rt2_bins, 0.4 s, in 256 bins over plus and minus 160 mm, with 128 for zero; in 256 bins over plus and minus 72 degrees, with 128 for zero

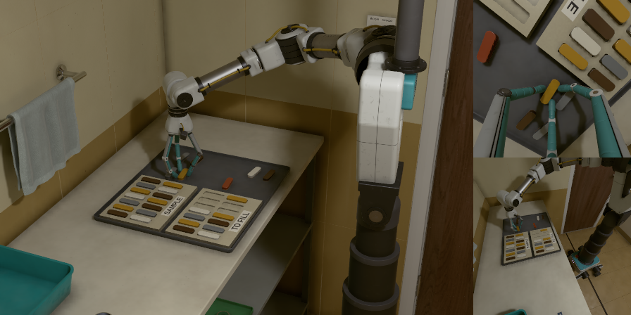R 637 -362 15, 0 0 -100, 100 0 0, 29, tips 0 -22 199, 18 10 199, -18 10 199. Base. Camera -88 1541 1188, 24 -84 -48, -96 -27 -1

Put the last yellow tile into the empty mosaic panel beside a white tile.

0 128 128 127 128 128 128 228 128 134 126 121 124 125 135 124 125 128 128 128
